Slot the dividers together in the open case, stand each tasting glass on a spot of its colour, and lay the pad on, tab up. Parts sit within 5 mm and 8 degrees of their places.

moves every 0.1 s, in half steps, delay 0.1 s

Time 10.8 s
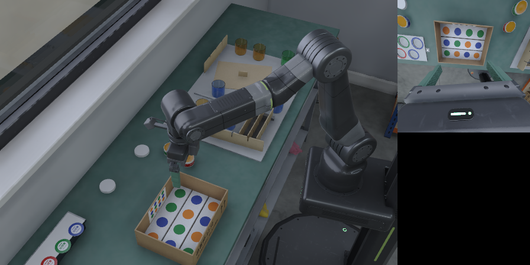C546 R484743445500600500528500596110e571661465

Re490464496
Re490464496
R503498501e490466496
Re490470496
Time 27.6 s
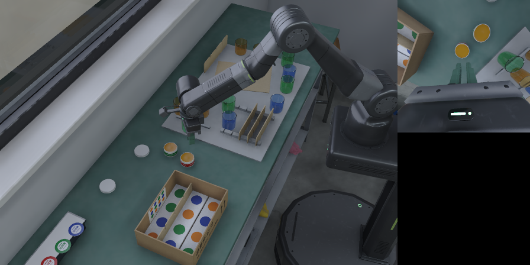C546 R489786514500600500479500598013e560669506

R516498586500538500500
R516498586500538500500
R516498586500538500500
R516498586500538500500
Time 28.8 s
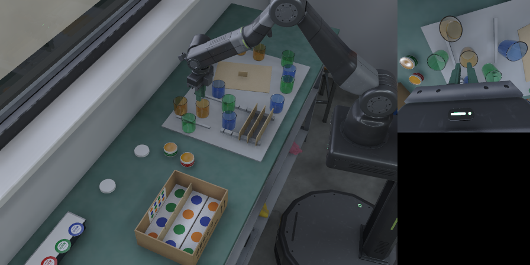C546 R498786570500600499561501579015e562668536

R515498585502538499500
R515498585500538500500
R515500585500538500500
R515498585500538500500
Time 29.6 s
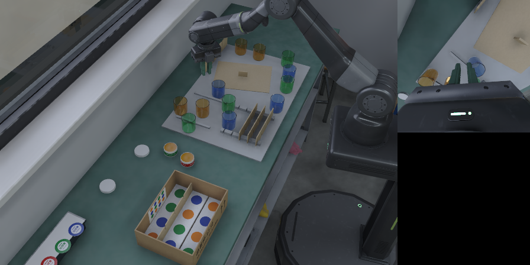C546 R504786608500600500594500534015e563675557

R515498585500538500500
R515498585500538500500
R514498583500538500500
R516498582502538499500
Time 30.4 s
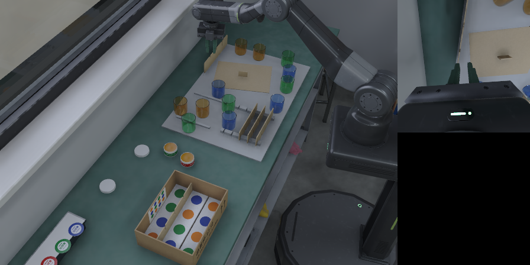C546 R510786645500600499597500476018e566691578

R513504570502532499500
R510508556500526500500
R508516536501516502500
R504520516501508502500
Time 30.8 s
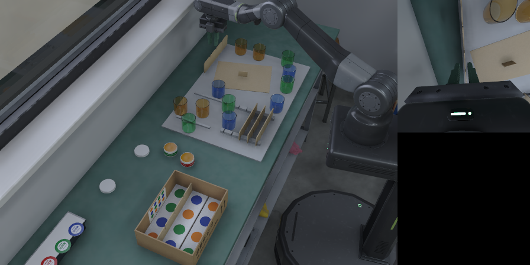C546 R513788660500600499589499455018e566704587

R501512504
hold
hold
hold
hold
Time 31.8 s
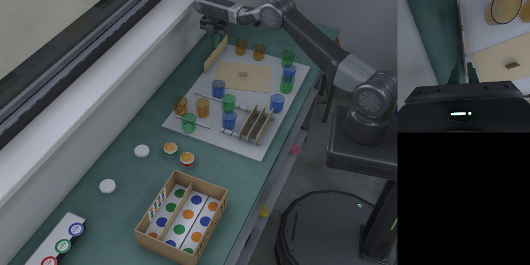C546 R513790660500600500588500453018e566707588

hold
hold
R504500494
R505502491502498499500
R504502490
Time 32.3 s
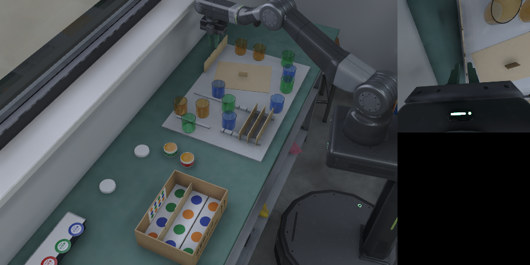C546 R513791660500600500589500454018e566706588

R504502490500498500500
R506510493
R503518497
R501532497
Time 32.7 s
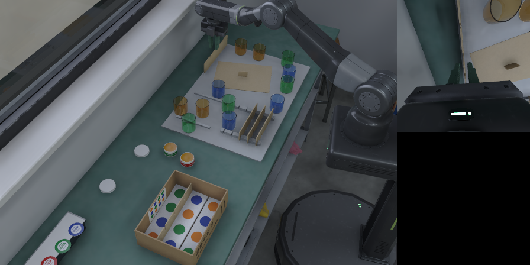C546 R514793659500600500589500455018e566705588

R501542497
R501538497
R501526497
R501512497
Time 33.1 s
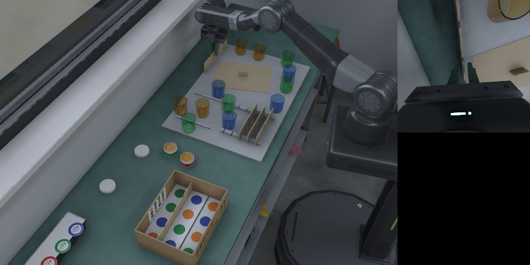C546 R513801659500600500589500455018e565709589

hold
hold
R503498497500500500482
hold
hold
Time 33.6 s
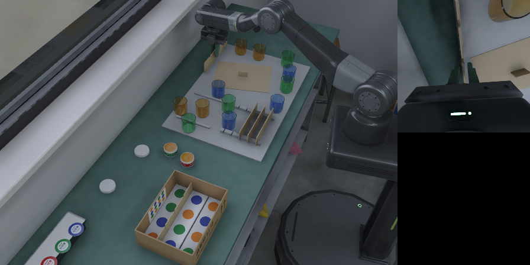C546 R514802659500600500589500455018e565710589

hold
hold
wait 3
R502484499
R502468499
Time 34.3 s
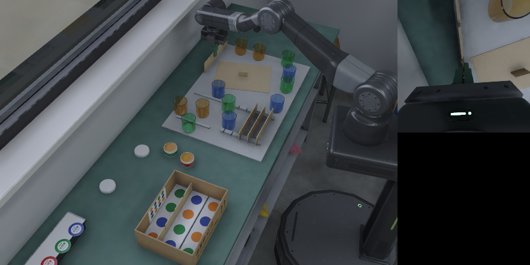C546 R514802659500600500589500455002e565710589

R501442497
R500422496
R499412487
R500420472
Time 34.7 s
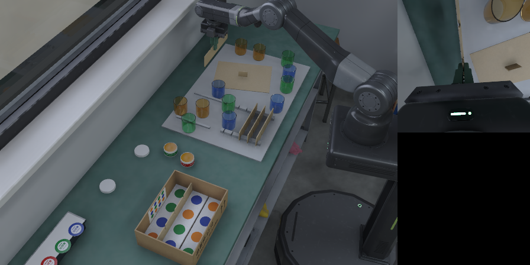C546 R514791659500600500589500455002e566704587

R495444446
R491470419
R490488401
R490494394
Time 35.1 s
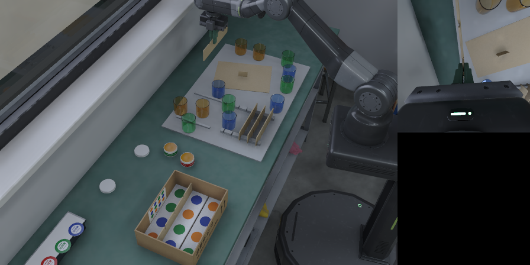C546 R512779648500600500589500455002e568690580

R491498392
R490498390
R490498390
R489498392
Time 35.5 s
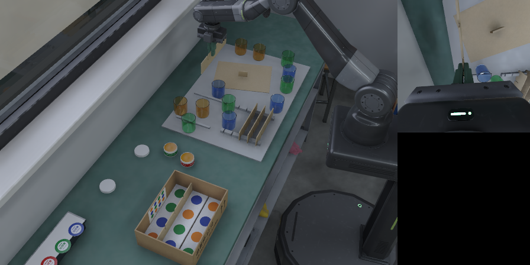C546 R510779625500600500589500455002e568677567

R489498392
R489498392
R491498392
R491498392
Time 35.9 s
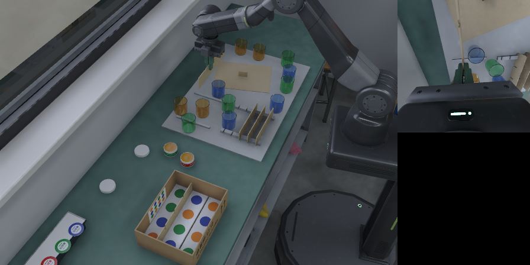C546 R507779602500600500589500455002e568669554

R488498390
R488498390
R489498392
R490498394
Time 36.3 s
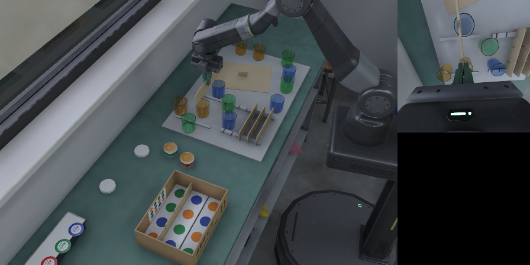C546 R504779578500600500589500455002e567664541

R491498393
R491498392
R489498392
R490498394500498500500
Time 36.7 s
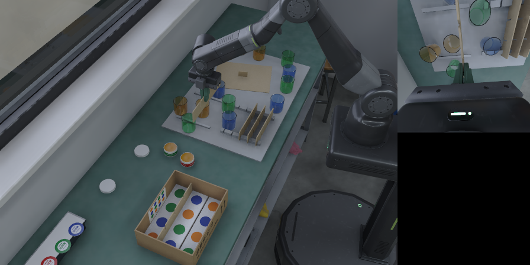C546 R501779555500600500589500455002e568661528

R490498394
R489498392
R490498394
R490500394
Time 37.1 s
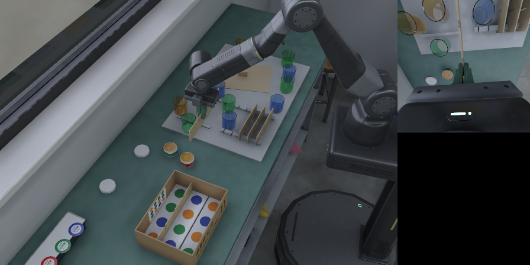C546 R498779531500600501589500455002e567660516

R490500394
R491498393
R490498394
R490498394
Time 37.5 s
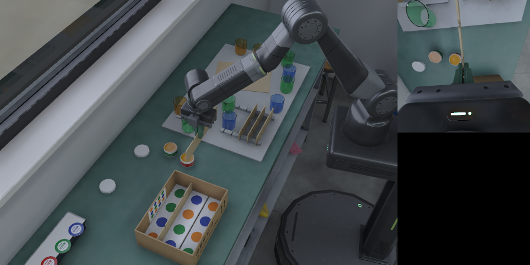C546 R495779508500600501589500455002e567662504

R490498394
R490498396
R490498396
R490498394
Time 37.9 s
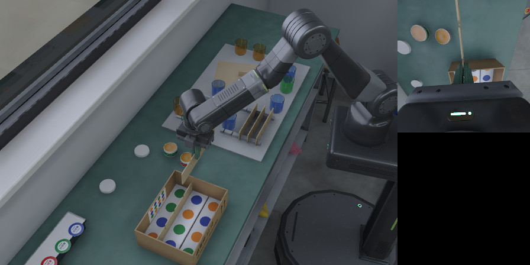C546 R492779484500600501589500455002e567665492

R490498394
R492500395
R492498395
R490498396
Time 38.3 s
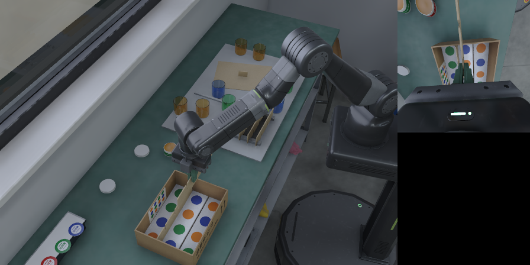C546 R490779461500600501589500455002e566671480

R491500402
R492502415
R496504441
R499506466
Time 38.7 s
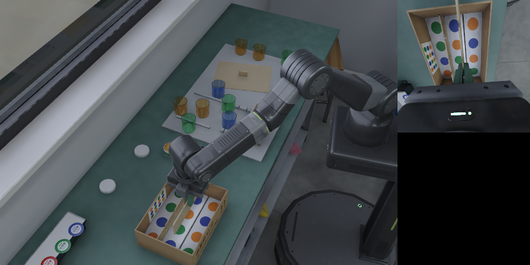C546 R487779440500600501590500455002e565680469

R499504487
R501500497
hold
hold
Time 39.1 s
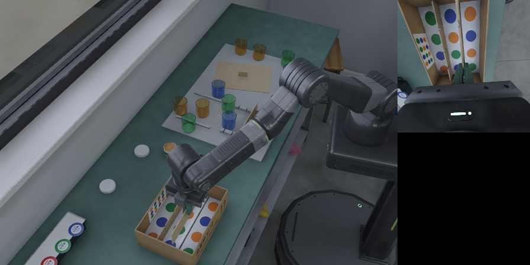C546 R486781435500600500589500455002e564683467

hold
hold
R503498503
R504498505
R504498505
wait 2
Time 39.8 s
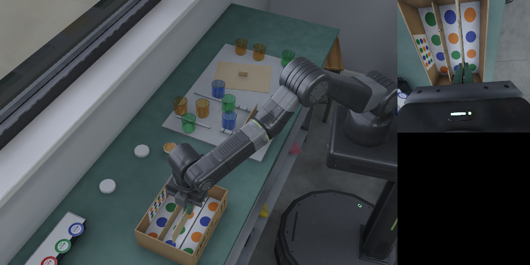C546 R487781435500600501590500455002e565683467

R501508504
R501522504
R501540504
R503552501
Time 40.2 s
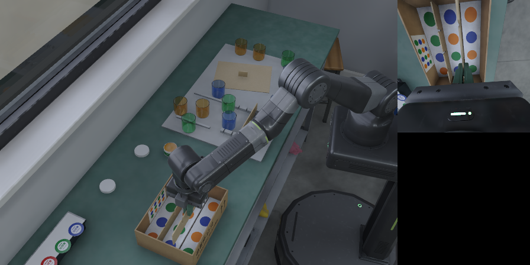C546 R487784436500600500590500455002e564684467

R503560501
R503560501
R503548501
R503536501
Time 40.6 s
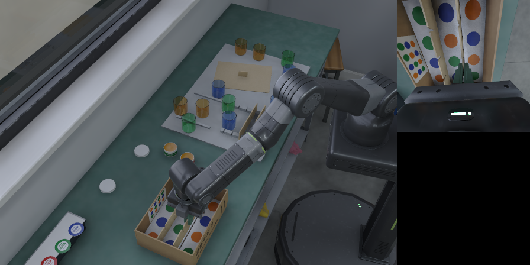C546 R487797436500600501590500455002e561690465

R503524501
R503518501
R503508501
hold
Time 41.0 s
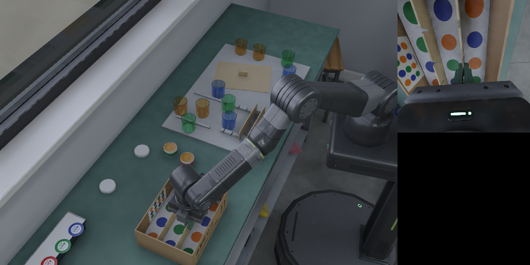C546 R487803436500600500590500455002e560694464

hold
R503498501500498500510
hold
hold
hold
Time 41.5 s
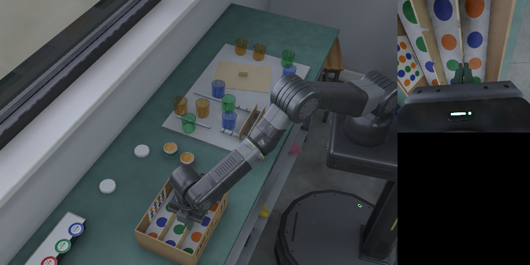C546 R487803436500600500590500456008e559694464

hold
hold
R503484501
R503468501
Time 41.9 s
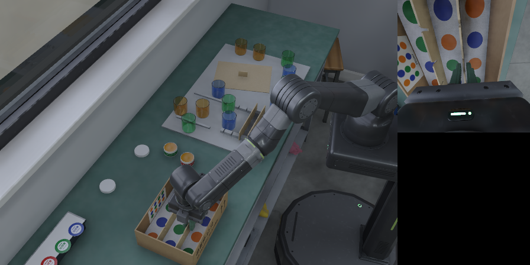C546 R487803436500600500590500456012e559694464

R503444501
R504430505
R509434518
R517452536
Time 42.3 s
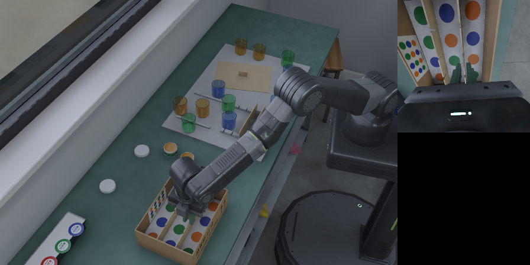C546 R487792436500600500590500456012e562688466

R529474562
R540490583
R547498595
R549498599500502500503
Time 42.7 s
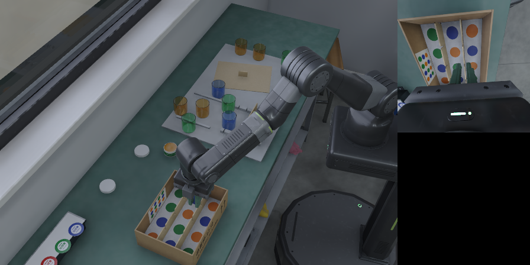C546 R493786448500600500590500456012e566676473

R549498601
R549498601
R549498601
R549498599
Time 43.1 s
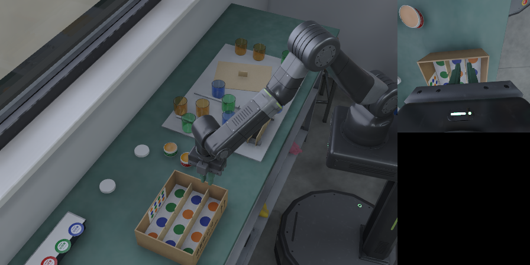C546 R503786470500600500590500455015e570665484

R549498599
R549498599
R549498601
R549498601
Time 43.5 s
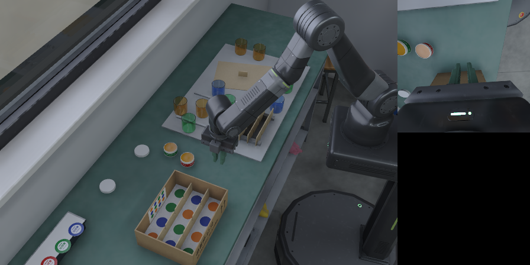C546 R513786491500600500590500455015e574658495

R549498599
R549498599
R547498600
R549498601500500500503
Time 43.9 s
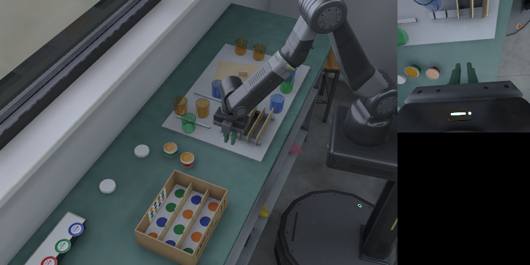C546 R524786513500600500590500456015e578652506

R549498599
R549500599
R549498599
R548500597
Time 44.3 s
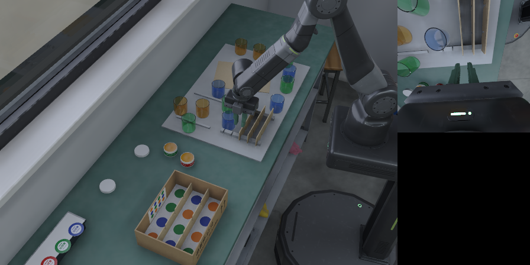C546 R534786534500600499590500456018e581649518

R545510590
R538520577
R524528549
R510528520
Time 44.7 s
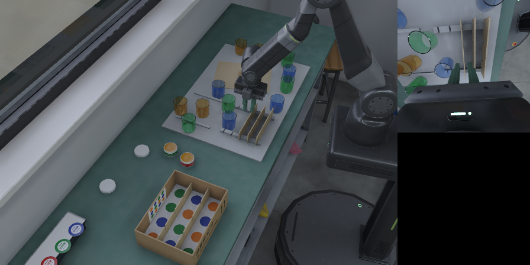C546 R543788554500600499590500456018e582649530

R503516503
hold
R502498499
hold
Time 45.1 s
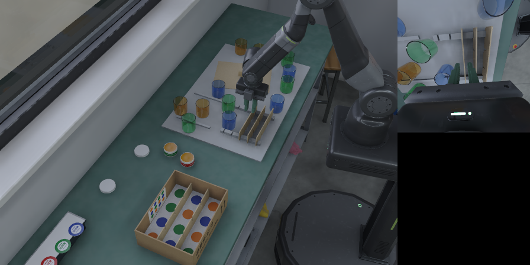C546 R545792556500600500590500456018e579652532

hold
hold
R501500497
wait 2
R502498499
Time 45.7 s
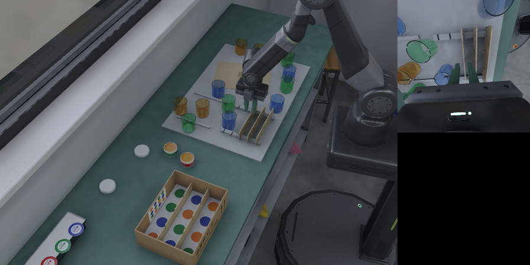C546 R544793556500600500590500456018e579652532

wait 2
R500510496500502500500
R501522493
R500538496
R502546499
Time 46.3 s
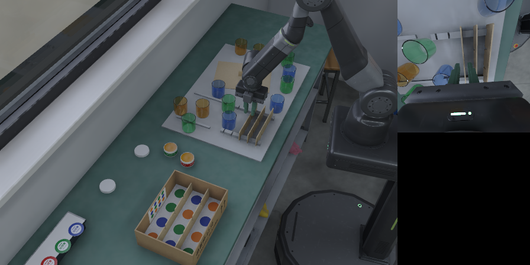C546 R544796555500600500589500455018e577653532

R502542499
R502528499
R504514499
hold
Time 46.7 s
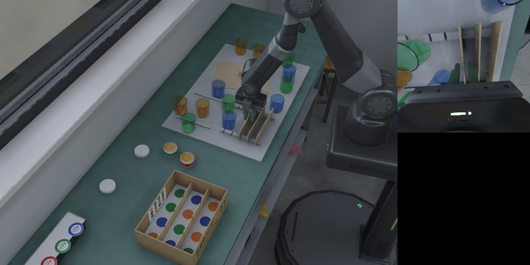C546 R544804555500600500589500455018e570659533

hold
R502498499500500500482
hold
hold
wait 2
